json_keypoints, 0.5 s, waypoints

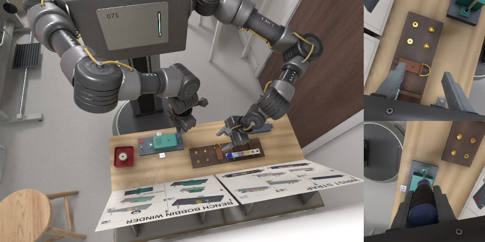R 390 98 167, 0 0 -100, 91 41 0, 29. L 461 266 93, 2 -42 -91, -100 -3 0, 60. Base. Camera 753 -26 1002, -41 15 -90, 24 97 5
{"right": {"points": [390.1, 98.4, 286.9, 368.1, 88.3, 166.8, 412.7, 108.3, 166.9]}, "left": {"points": [458.8, 316.2, 201.8, 420.9, 264.6, 92.8, 500.4, 266.8, 93.1]}, "base": [0.0, 0.0, 0.000]}

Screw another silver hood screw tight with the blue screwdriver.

{"right": {"points": [389.5, 98.1, 283.6, 381.3, 105.3, 163.7, 397.4, 91.1, 163.6]}, "left": {"points": [458.9, 316.3, 201.7, 420.9, 264.7, 92.6, 500.5, 266.8, 93.0]}}
